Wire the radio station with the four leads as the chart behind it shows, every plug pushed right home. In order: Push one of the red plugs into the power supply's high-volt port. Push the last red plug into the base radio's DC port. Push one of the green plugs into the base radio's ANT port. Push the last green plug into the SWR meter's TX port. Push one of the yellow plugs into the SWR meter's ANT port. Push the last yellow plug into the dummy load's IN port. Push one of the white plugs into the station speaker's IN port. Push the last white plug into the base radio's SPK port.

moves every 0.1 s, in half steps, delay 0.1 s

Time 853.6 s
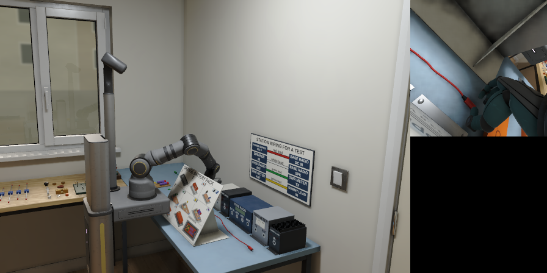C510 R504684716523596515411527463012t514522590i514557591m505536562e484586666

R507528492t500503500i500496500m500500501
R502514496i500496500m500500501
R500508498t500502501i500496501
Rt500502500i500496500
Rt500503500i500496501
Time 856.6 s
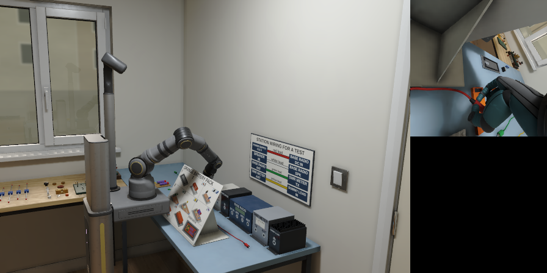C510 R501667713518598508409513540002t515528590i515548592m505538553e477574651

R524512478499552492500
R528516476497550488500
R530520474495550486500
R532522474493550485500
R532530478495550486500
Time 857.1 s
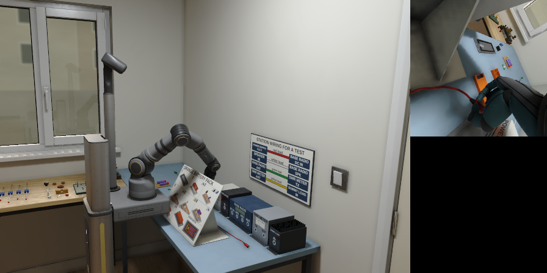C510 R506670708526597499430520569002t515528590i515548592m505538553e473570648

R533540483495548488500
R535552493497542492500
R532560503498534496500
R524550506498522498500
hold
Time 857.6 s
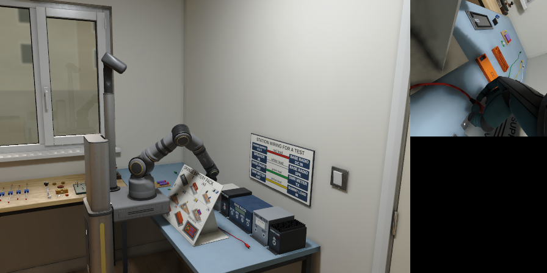C510 R512679706530595488454525585002t515528590i515548592m505538553e474571650

hold
hold
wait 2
R504504500500500502500
R508510501
R512510503498500504500
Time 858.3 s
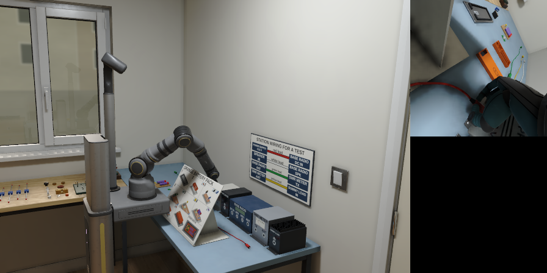C510 R514681706530594486457526587002t515528590i515548592m505538553e476573652

R514506505
R513500507
R512498505500500500500
R508494505
R504492502
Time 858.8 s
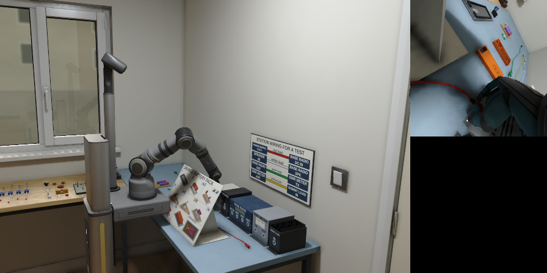C510 R516683707528595486457526586002t515528590i515548592m505538553e478575653

R502490504
R502490502
R502490504
R502490502
R502492502
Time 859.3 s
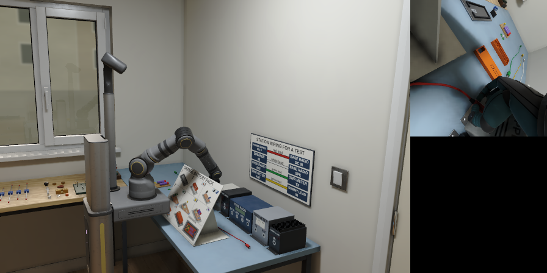C510 R516681708529595486457526586002t515528590i515548592m505538553e477575654

hold
hold
hold
hold
hold
R496500498
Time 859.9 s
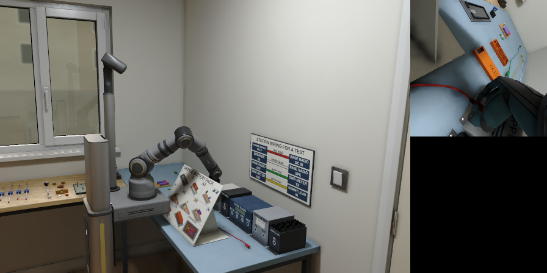C510 R516680708529595486457526586002t515528590i515548592m505538553e477574654

R490500495
R485500491
R481500490
hold
hold
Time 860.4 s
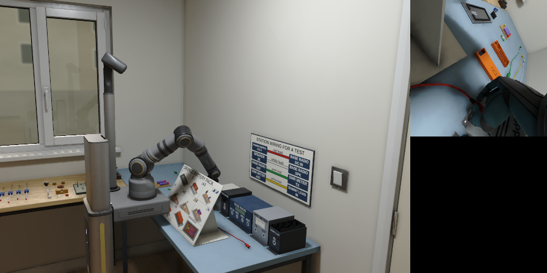C510 R514680707529595486457526586002t515528590i515548592m505538553e476573653

R496500498
hold
hold
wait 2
R504504500
R506510498
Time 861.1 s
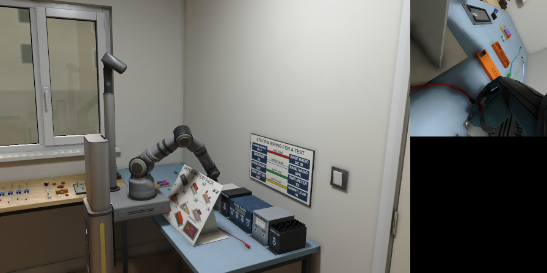C510 R513680707529595486457526586002t515528590i515548592m505538553e476573652

R510516499
R510518499
R512512503
R512506505
R512500505t500508497i502491494
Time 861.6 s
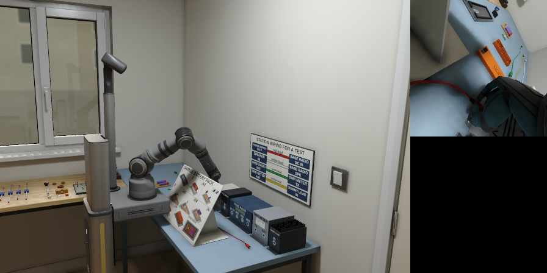C510 R515683707529595486457526586002t515528590i515548592m505538553e478575653

R510498505
R508494505
R504490504
R502488502
R502488502
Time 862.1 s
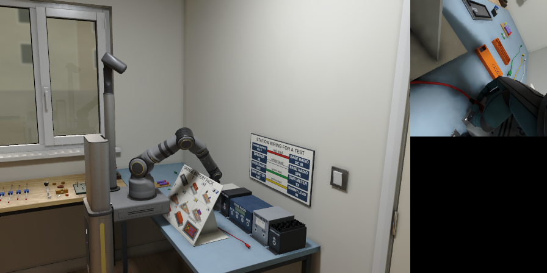C510 R516682708529595486457526586002t515528591i516548592m505538553e478576654

R502490502
R502490504
hold
R502496502
hold
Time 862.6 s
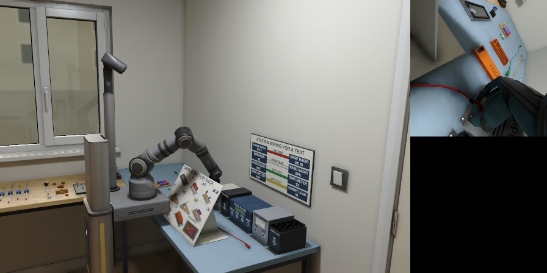C510 R517680708529595486457526586002t515527591i516547592m505538553e477575654

hold
hold
R496500498
R491500493
R485500491
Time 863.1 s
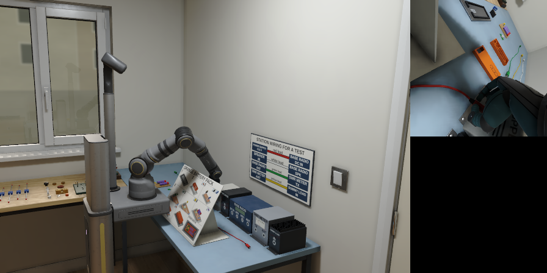C510 R516680708529595486457526586002t515528591i516547592m505538553e477574654

R483498491
R487498493
hold
R496500498
hold
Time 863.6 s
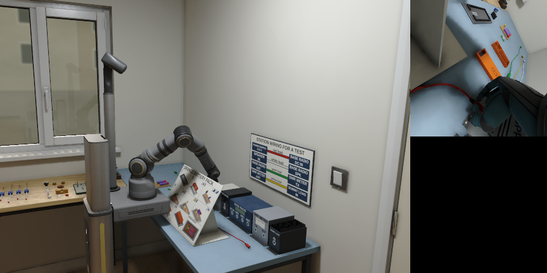C510 R514680707529595486457526586002t515527591i516547592m505538553e476573653

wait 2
R500500500
R500502500
R502508500
R506512498500498502500
R508516499
R510514499
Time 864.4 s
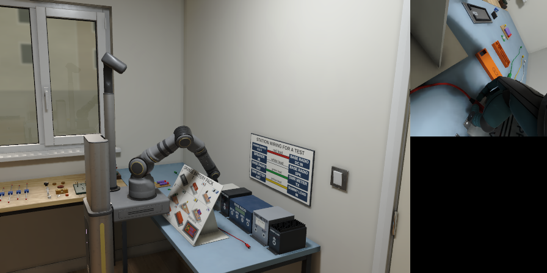C510 R514681707528595486457526586002t515527591i516547592m505538553e477574653

R512508503
R512502505
R512498505
R510496505
R506492502
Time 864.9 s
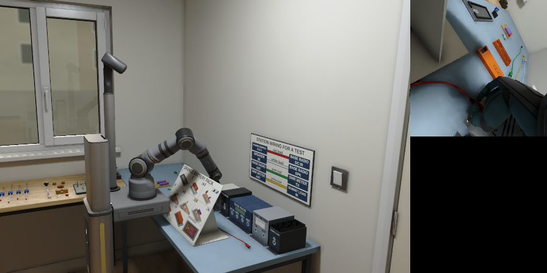C510 R516683707528595486456526586002t515527591i516547592m505538553e478576653

R502490502
R500488502
R500490504
R502490504
R502492504
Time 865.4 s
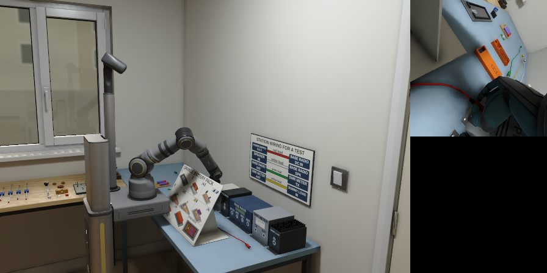C510 R516681708528595486456526586002t515527591i516547592m505538553e478575653

R502494502
hold
hold
hold
R496498498
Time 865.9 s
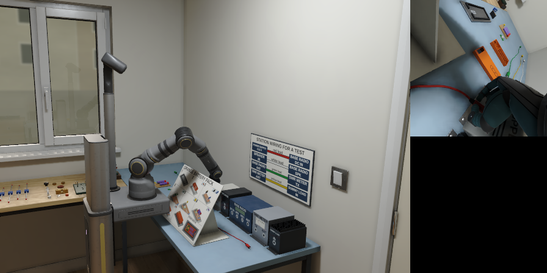C510 R516680708528595486456526586002t515527591i516547592m505538553e478575654

R490498495
R485500491
R483500491
R487500493
hold
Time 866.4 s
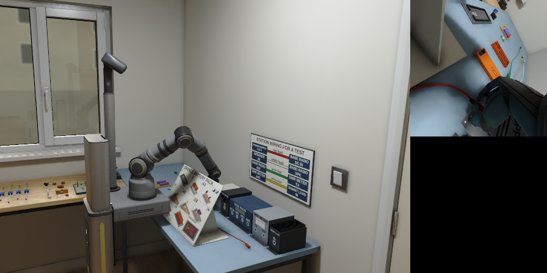C510 R514680707528595486456526586002t515527591i516547592m505538553e477574653

R496500498
hold
hold
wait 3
R504506498
R508512497
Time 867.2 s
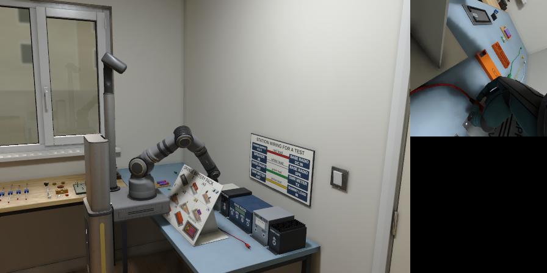C510 R513680707528595486456526586002t515527591i516547592m505538553e476573652

R512516495
R512518495
R514512497
R514508501
R512500503
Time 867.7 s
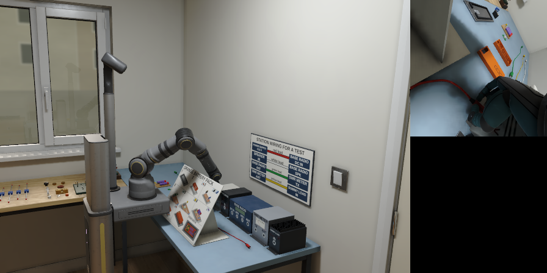C510 R516683706528595486456526586002t515527591i516547592m505538553e478576652

R510496505
R504492504
R502490502
R500488502
R500488502
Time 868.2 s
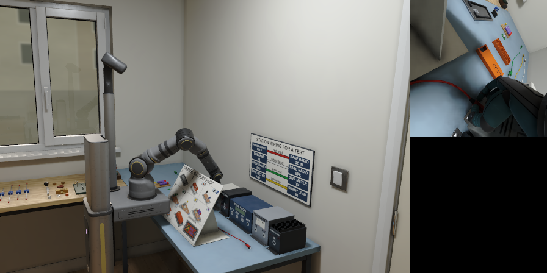C510 R517683707528595486456526586002t515527591i516547592m505538553e478576653

R502490504
R504490504
hold
R504494502500498498500
hold
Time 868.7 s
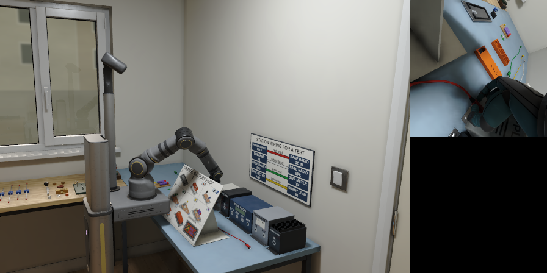C510 R517681707528595486456526586003t516527591i516547592m505538553e478575653

hold
R504498500500500500500
hold
hold
R508498505500498500500t500511494i502490493
R514496505500494500500t501517490i503485489m500500501
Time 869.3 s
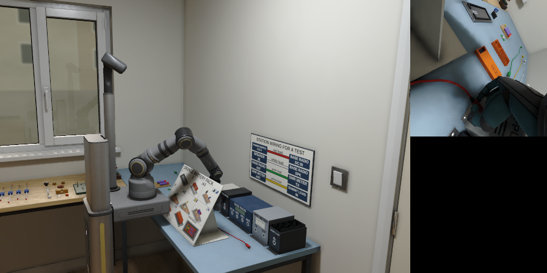C510 R517681707528595486455526586003t516527591i516548592m505538553e478575653

R519496508500490500500t501520488i504482487
R523496508500490500500t501521487i504481486
R519496508500492498500m500500499
R516496505
Rt499520488
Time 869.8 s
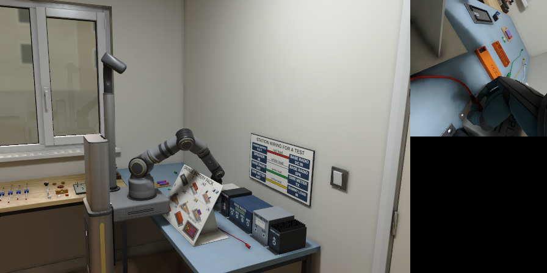C510 R519681708528595487451526583002t517528591i516548592m505538553e479577654

hold
hold
hold
R502498500500504500500
R498500498500508500500t499515491i503484489
R498500498500508500500t500505498i501494497
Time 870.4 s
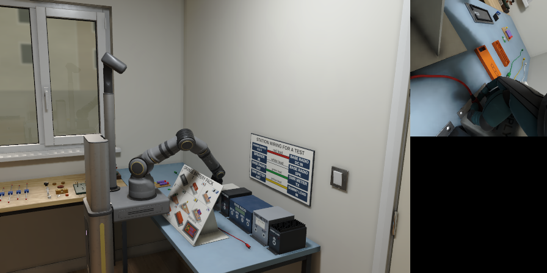C510 R519680708529595487451526583001t517529591i516548592m505537552e479577654

Rt500499500i500501500
hold
Rt501498500i500502500
R500500500t501497500i500502500
Rt499494500i499506500m500500502
Rt498494500i499508499m500499505
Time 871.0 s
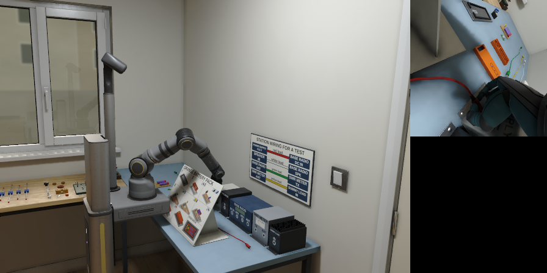C510 R519680708528595486454526585005t517526591i516551593m505537552e479576654

Rt498497500i499505499m500500506
Rt498500499m500500505
Rm500500505
Ri500499500
Rt499500500m500500503
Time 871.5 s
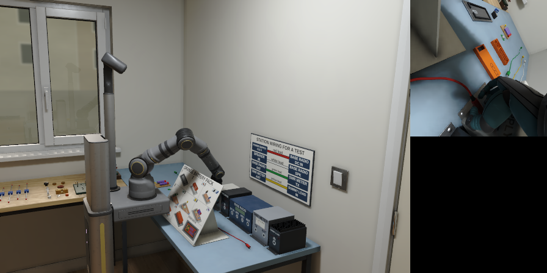C510 R519680708528595486453526585012t515522590i514557592m505537559e479576654

hold
hold
R488468499500502500500
R480436496500506500500t500497500i500503500
R487406481498518502500
R503392460496530504500
